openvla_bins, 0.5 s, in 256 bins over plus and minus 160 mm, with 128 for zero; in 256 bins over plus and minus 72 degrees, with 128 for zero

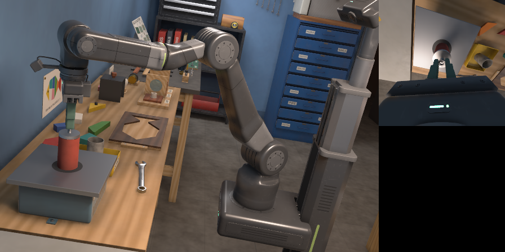R -312 -9 1088, -16 93 34, -30 -37 88, 16. Base. Camera 648, 16 -93 -34

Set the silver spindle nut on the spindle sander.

127 134 130 128 128 128 18 128 128 128
